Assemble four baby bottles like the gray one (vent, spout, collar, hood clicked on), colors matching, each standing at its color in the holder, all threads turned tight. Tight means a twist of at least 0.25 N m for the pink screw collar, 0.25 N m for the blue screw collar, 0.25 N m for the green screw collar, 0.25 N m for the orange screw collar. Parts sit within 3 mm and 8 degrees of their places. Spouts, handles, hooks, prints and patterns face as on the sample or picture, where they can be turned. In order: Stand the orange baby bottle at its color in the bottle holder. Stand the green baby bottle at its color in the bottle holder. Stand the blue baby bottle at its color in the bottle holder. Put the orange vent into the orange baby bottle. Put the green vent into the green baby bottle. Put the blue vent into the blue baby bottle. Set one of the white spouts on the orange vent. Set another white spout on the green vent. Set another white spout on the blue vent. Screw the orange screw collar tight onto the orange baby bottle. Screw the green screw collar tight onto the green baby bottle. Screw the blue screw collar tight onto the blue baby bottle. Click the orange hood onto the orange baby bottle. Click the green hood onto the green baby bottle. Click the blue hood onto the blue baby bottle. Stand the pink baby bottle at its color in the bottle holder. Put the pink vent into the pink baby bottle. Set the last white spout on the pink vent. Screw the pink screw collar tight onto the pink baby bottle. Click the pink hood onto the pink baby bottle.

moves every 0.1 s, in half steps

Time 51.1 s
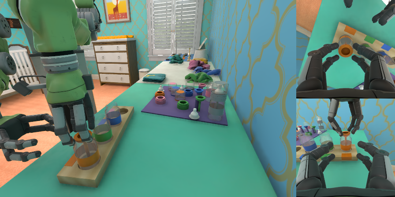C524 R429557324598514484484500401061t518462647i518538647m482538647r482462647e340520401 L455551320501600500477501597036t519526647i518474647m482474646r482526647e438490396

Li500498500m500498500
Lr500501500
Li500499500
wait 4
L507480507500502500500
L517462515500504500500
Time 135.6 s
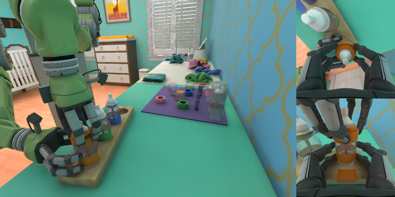C524 R454566320598514484484500401047t518469646i518532646m482532646r482470646e357512382 L455553320500600500568500427036t519526646i518474646m482475646r482525646e438496396

L499496503501540502500
L499496503500542500500
L499496503500542500500
L499496503500540500500
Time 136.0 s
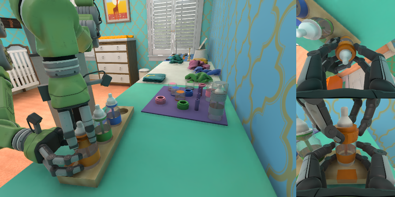C524 R454566320598514484484500401047t518469646i518532646m482532646r482470646e357512382 L455553320500600500547500412036t519526646i518474646m482475646r482525646e438496396

L499496503500530500500
R499498503500500500500 L499498503500488500500
Li501535485m501533485r501466485
hold
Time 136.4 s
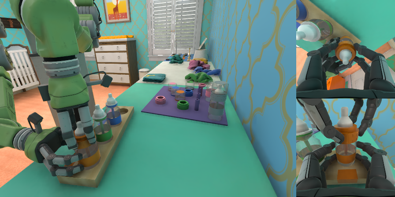C524 R454566320597514483483500402047t518469646i518532646m482532646r482470646e356512383 L455553320500600500543500410036t519526646i518474646m482475646r482525646e438496396

Li501534485m501533485r501467485
R498498501 Li501534485m501533485r501467485
Rt500515496i500479495m500479495r500521494 Lt499486496i501520494m501519494r501480494
Rt500501500i500498500m500498500r500502500 L498494501t500499500i500502500m500502500r500498500
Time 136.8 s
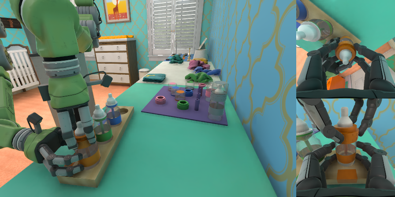C524 R454566320598514483483500401047t518469646i518532646m482532646r482470646e356512382 L455553320500600500543500410037t519527646i518474646m482475646r482525646e438496396

Rt500499500i500501500m500501500r500499500 Lt500501500i500499500m500499500r500501500
Rt500499500i500501500m500501500r500499500 L499494503t500501500i500499500m500499500r500501500
Rt500498500i500501500m500501500r500499500 Lt500502500i500499500m500499500r500501500
Rt500498500i500502500m500502500r500498500 Lt500502500i500498500m500498500r500502500
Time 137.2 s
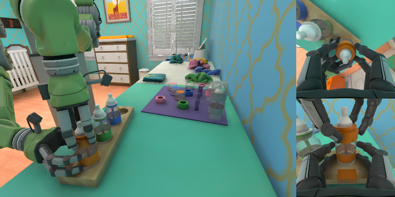C524 R454566320598514483483500401052t519467646i518535646m482535646r482467646e356512382 L455553320500600500543500410042t519529646i518471647m482473647r482528647e438496395

Rt500495500i500505500m500505500r500494500 Lt499506500i500494500m500493500r500507500
Rr500494500 Lt499506500i500493500m500492500r500508500
Ri500503500m500503500 Lt499504500i500495500m500494500r500505500
Rr500498500 Lt500501500i500498500
hold
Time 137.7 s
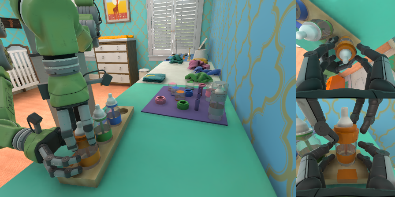C524 R454566320598514483483500401061t518462646i518539646m482539646r482462646e356512382 L455552320500600500543500410054t518535646i518465647m482465647r482535647e438496395

L498500504
hold
L499500503
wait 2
R482498505 L499474503
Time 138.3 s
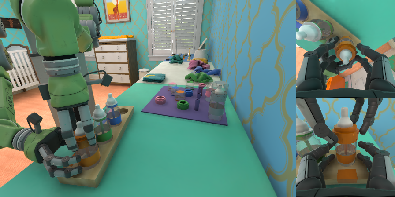C524 R454566320598514483483500401061t518462646i518539646m482539646r482462646e356512382 L455553320500600500543500410054t519535646i518465647m482465647r482535647e438496396

R462498508 L503450505500496500500
R445498511 L517434520500486500500
R443496515 L534436538500476500500
R457496533499498498500 L547450551500468500500
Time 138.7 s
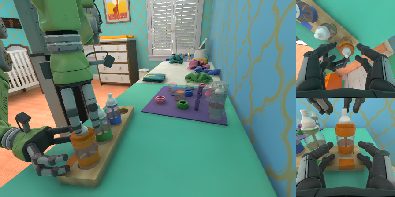C524 R444566322598514483483500401061t518462646i518539646m482539646r482462646e350514388 L459541324500600499551500414054t519535646i518465647m482465647r482535647e440493398

R477498549 L556468557500462500500
R495500558 L558488560502460499500
R506500561 L558500560503460501500
R509500561 L557510558501460502500
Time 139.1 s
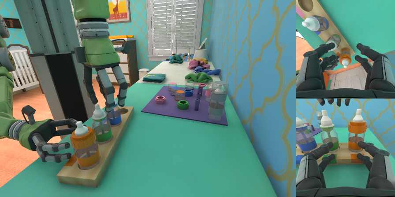C524 R441566331598514484484500401061t518462646i518539646m482539646r482462646e345516398 L469537334500600499570499429054t519535646i518465647m482465647r482535647e443494406

R509500561 L559516557500460500500
R507498555500498500500 L557518558502460499500
R506498542 L557518558502460499500
R504498524 L558522560502460499500
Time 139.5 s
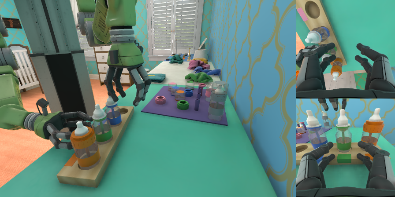C524 R444566344598514485484500401061t518462646i518539646m482539646r482462646e341516405 L483541348500600500589500455054t519535646i518465647m482465647r482535647e447496414

L557522558500460500500
L557522558500460500500
R498500501 L557522558501460497500
L557522558501460497500
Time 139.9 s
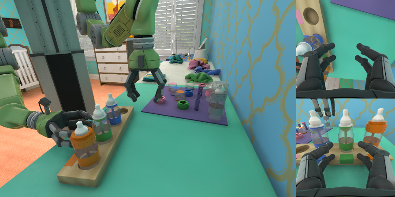C524 R444566345598514485485500401061t518462646i518539646m482539646r482462646e341516405 L494546358499600500598500480054t519535646i518465647m482465647r482535647e449499420

L557522558500460500500
L557520558500460500500e517512520
L557520558502460499500e517514520
L557522558502462499500
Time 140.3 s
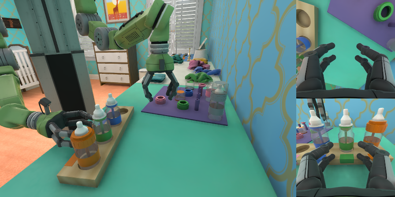C524 R444566345598514485485500401061t518462646i518539646m482539646r482462646e341517406 L508551372500600500599500512054t519535646i518465647m482465647r482535647e453501425

L557520558500462500500
L557520558499460498500
L555522560501460497500
L555520560502460499500
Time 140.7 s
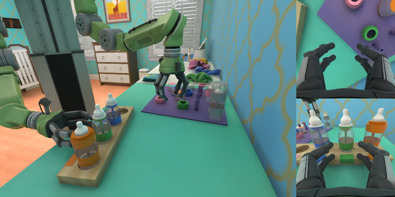C524 R444566345598514485485500401061t518462646i518539646m482539646r482462646e341517406 L520556384500600500592500540054t519535646i518465647m482465647r482535647e457502428

L557520558502460499500
L555520555499462498500
L550518551499464498500
L539514542501470497500
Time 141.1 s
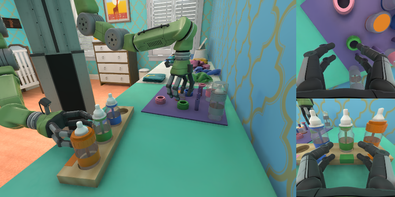C524 R444566345598514485485500401061t518462646i518539646m482539646r482462646e341517406 L532561395499600500577501564054t519535646i518465647m482465647r482535647e464502431

L526508529502480499500
L513502516
hold
L498498501499500498500
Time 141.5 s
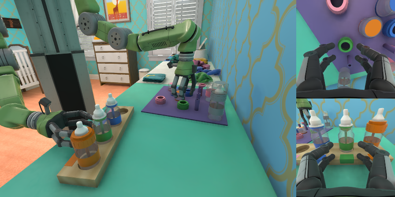C524 R444566345598514485485500401061t518462646i518539646m482539646r482462646e341517406 L536562399500600500571500571054t519535646i518465647m482465647r482535647e466501432

hold
hold
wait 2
L496498500
L494496499
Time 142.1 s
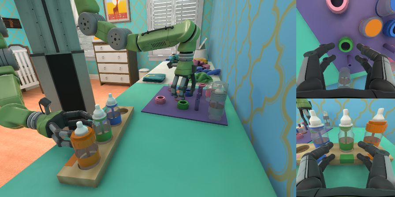C524 R444566345598514485485500401061t518462646i518539646m482539646r482462646e341517406 L536562399500600500571500571054t519535646i518465647m482465647r482535647e466501432

hold
hold
hold
Re507486493 L498518501e502492499
L498538501e503496498
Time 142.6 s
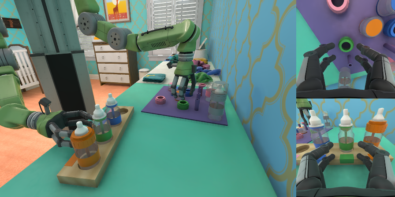C524 R444566345598514485485500401061t518462646i518539646m482539646r482462646e341516405 L535563399500600500571500571054t519535646i518465647m482465647r482535647e466501432

Re504492495 L498548501502498499500e503508498
L498548501t500498500i500503500m500503500r500497500
L498536501t500495500i500505500m500505500r500495500
L498526501i500505500r500495500
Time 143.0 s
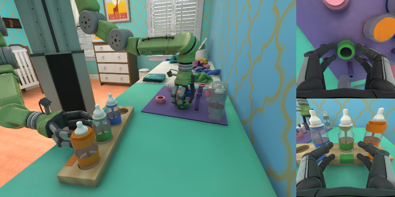C524 R444566345598514485485500401061t518462646i518539646m482539646r482462646e342515405 L536572399500600501570500571052t519534646i518466647m482466647r482534647e466503432

Lt500495500i500505500m500505500r500495500
L497502502t500495500i500505500m500505500r500495500
Lt500495500i500505500m500505500r500495500
Lt500499500i500505500m500505500r500495500
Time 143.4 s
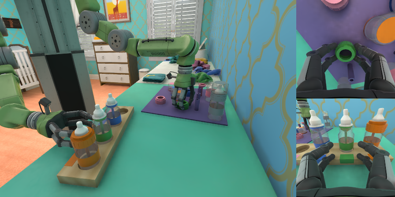C524 R444566345598514485485500401061t518462646i518539646m482539646r482462646e342515405 L536575399500600501570499571041t519528647i518471647m482471647r482528647e466503432

Lt500495499i500508498m500508498r500492498
Lt500485496i500522493m500522493r500478493
Lt500476491i500533486m500533486r500466486
Lt500475490i500535485m500535485r500464484
Li500534485m500534485
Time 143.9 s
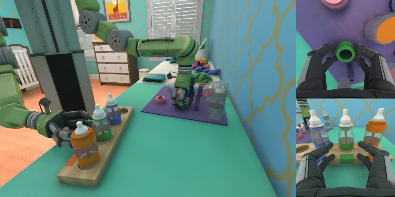C524 R444566345598514485485500401061t518462646i518539646m482539646r482462646e342515405 L536575399500600501570499571036t519525646i518474646m482474646r482526646e466503432

hold
L497494499r500466485
L493476497500496500500i500535485
L487456492500490500500
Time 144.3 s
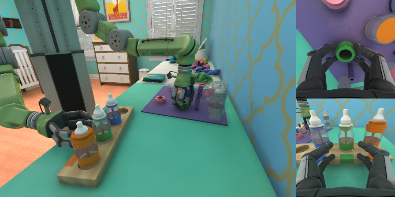C524 R444566345598514485485500401061t518462646i518539646m482539646r482462646e342515405 L535573399500600501570499572035t519525646i518474646m482474646r482525646e466503432

L474450481500480500500
L461456473500470500500
L454464470498464501500
L453472468498462501500
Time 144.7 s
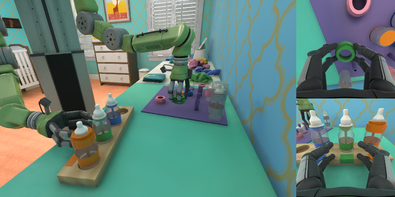C524 R444566345598514485485500401061t518462646i518539646m482539646r482462646e342515405 L529564394501600500554499584035t519525646i518474646m482474646r482525646e461501431

L453478468501462502500
L453478468501462502500
L455478467498462501500
L453478468498462501500
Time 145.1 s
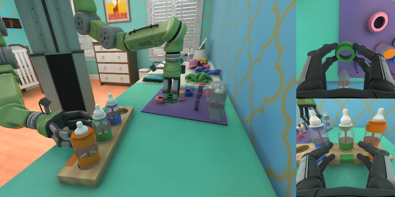C524 R444566345598514485485500401061t518462646i518539646m482539646r482462646e342515405 L519560387500600500529500596035t519525646i518474646m482474646r482525646e455500431

L453478468500462500500
L453478468501462502500
L453478468501460502500
L456478469498462501500
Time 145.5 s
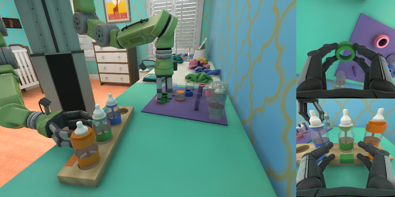C524 R444566345598514485485500401061t518462646i518539646m482539646r482462646e342515405 L511556381500600501505499600035t519525646i518474646m482474646r482525646e451497429

L456478469498462501500
L454476470498462501500e486490493
L453478468500462500500e486490493
L453478468500462500500e487488492
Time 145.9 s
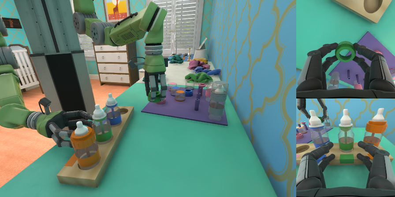C524 R444566345598514485485500401061t518462646i518539646m482539646r482462646e342515405 L501551373500600500474500597035t519525646i518474646m482474646r482525646e447495429

Re500502500 L453478468501462502500e487484492
L453478468498462501500
L455478467498462501500
L454478470500460500500
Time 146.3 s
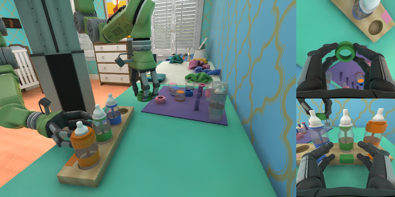C524 R444566345598514485485500401061t518462646i518539646m482539646r482462646e342515405 L491547366500600500449500586035t519525646i518474646m482474646r482525646e444492427

L454476470500460500500
L454478470500462500500
L455478467499462503500
L455478467499462503500e493488485
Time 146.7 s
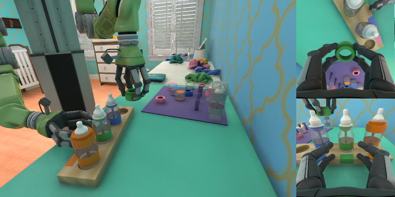C524 R444566345598514485485500401061t518462646i518539646m482539646r482462646e342515405 L482543360499600500427499568035t519525646i518474646m482474646r482525646e442487425

L453476468498462501500e492494484
L454478470500462500500t499477491i501535485m501534485r501466485e490492485
L454480470500462500500i501535485m501534485r501466485e491492482
L453482468500462500500i501535485m501534485r501466485e492494481
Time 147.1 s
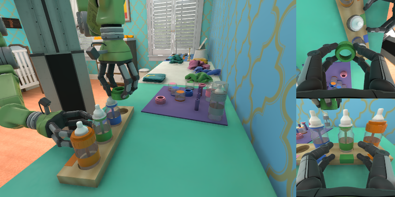C524 R444566345598514485485500401061t518462646i518539646m482539646r482462646e342515405 L473538353499600500411499545035t519525646i518474646m482474646r482525646e440486422

L453484468498462501500i501535485m501534485r501466485e491494482
L454486470498462501500i501535485m501534485r501466485
L457488471498464501500i501535485m501534485r501466485
L461492473500466500500i501535485m501534485r501466485
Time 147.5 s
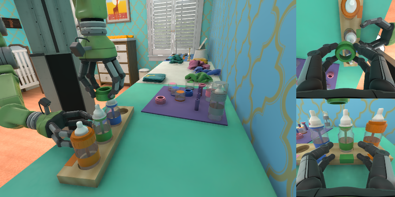C524 R444566345598514485485500401061t518462646i518539646m482539646r482462646e342515405 L463536346499600499402499520035t519525646i518474646m482474646r482525646e438484418

L468496480500474500500i501535485m501534485r501466485
L477498486498482501500i501535485m501534485r501466485
L488498493498490501500i502535485m502534485r502466485
Li502535485m502534485r502466485
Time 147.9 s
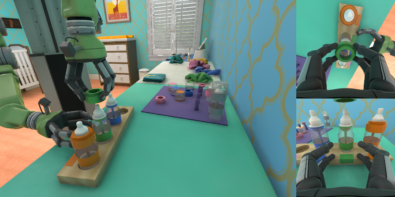C524 R444566345598514485485500401061t518462646i518539646m482539646r482462646e342515405 L458535342499600499400499505035t519525646i518474646m482474646r482525646e437482416

Li502535485m502534485r502466485
Li502535485m502534485r502466485
Li502535485m502534485r502466485
Li502535485m502534485r502466485
Li502535485m502534485r502466485
Li502535485m502534485r502466485
Li502535485m502534485r502466485
Li502535485m502534485r502466485
Li502535485m502534485r502466485
Li502535485m502534485r502466485
L499498503i502535485m502534485r502466485
Li502535485m502534485r502466485
Li502535485m502534485r502466485
Li502535485m502534485r502466485
L499500503i502535485m502534485r502466485
Lt498477491i502535485m502534485r502466485
R503498501 L498502501502500499500i502535485m502534485r502466485
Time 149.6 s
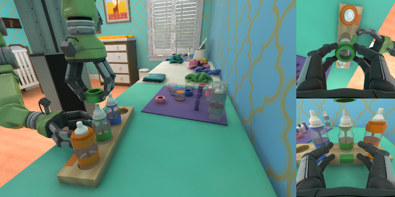C524 R444566345598514485485500401061t518462646i518539646m482539646r482462646e342515405 L458535342499600499400499505035t519525646i518474646m482474646r482525646e437482416

R509498499 L498506501i502535485m502534485r502466485
R515500497 L498514501497500499500i502534485m502534485r502466485
R521500499 L499524506490500499500i502534485m502534485r502466485
R525498498 L499530510483500499500i502534485m502534485r502466485
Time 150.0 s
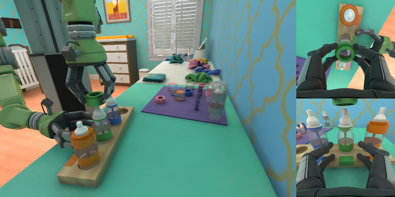C524 R446566344598514485485500401061t518462646i518539646m482539646r482462646e343515403 L458538342499600498400500505035t518525646i518474646m482474646r482525646e436484418

R524498496 L499536513477500501500i502534485m502534485r502466485
R524498496 L499536513477500501500i502534485m502534485r502466485
R522498498 L499530510481500500500i502534485m502534485r502466485
R522498498 L499522506487500501500i502534485m502534485r502466485
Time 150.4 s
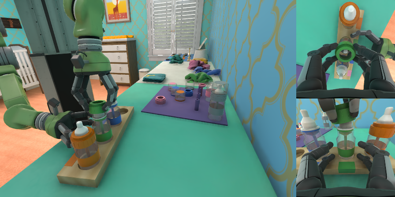C524 R452566343598514485485500401061t518462646i518539646m482539646r482462646e347515400 L458546344499598482400500505035t518525646i518474646m482474646r482525646e434492428

R523500495 L499518503i502534485m502534485r502466485
R519500497 L500512500i502534485m502534485r502466485
R515496497 L500506496i502534485m502534485r502466485
R509500499 L498504494i502534485m502534485r502466485
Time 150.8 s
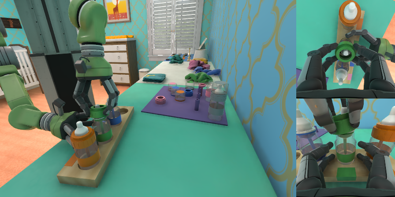C524 R456566342598514485485500401061t518462646i518539646m482539646r482462646e350515398 L459549344498598479400500505035t518525646i518474646m482474646r482525646e434493429

L497504495i502534485m502534485r502466485
L498504497503500498500i502534485m502534485r502466485
L498506497511500498500i502534485m502534485r502466485
L498508497521500499500i502534485m502534485r502466485
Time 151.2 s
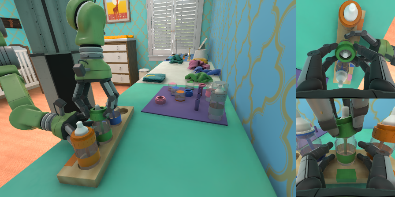C524 R457566342598514485485500401061t518462646i518539646m482539646r482462646e350515398 L458550343499598481400500505035t518525646i518474646m482474646r482525646e434493427

L498508497531500499500i502534485m502534485r502466485
L499504498528500499500i502534485m502534485r502466485
L499498498516500499500i502534485m502534485r502466485
Li502534485m502534485r502466485
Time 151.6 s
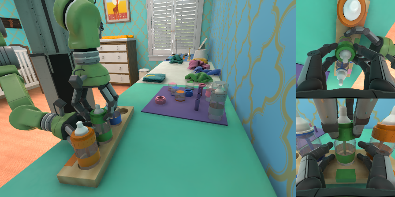C524 R457567342598514485485500401061t518462646i518539646m482539646r482462646e350515398 L458552342500600500400500505035t518525646i518474646m482474646r482525646e436489417

Li502534485m502534485r502466485
Li502534485m502534485r502466485
Li502534485m502534485r502466485
Li502534485m502534485r502466485
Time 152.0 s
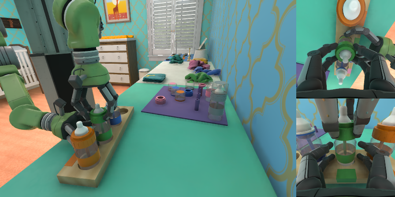C524 R457566342598514485485500401061t518462646i518539646m482539646r482462646e350515398 L458551342500600500400500505035t518525646i518474646m482474646r482525646e436488416

Rt500503500i500497500m500497500r500503500 Li502534485m502534485r502466485
Rt500505500i500495500m500495500r500505500 L499502503i502534485m502534485r502466485
L499504503499506498500i502534485m502534485r502466485
Rt500505500i500495500m500495500r500505500 L499504503499544498500i502534485m502534485r502466485
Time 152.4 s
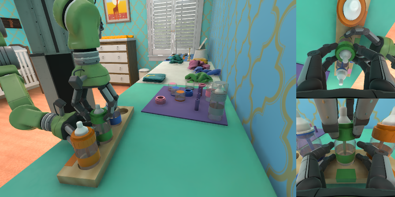C524 R457566342598514485485500401054t518465647i518535646m482535646r482465646e350515398 L458552342500600500400500507035t518525646i518474646m482474646r482525646e436489417

Rt500499500i500495500m500496500r500505500e502498499 L499504503500584500500i502534485m502534485r502467485e500520500
Rt500499500i500495500m500496500r500505500 L499504503502606499500i502535485m502534485r502467485
R498498501502500499500t500505499i500494499m500494499r500507499 L499504503502610499500i502535485m502534485r502467485
Rt500516497i500480495m500480496r500521495 L499504503500612500500i502535485m502534485r502467485
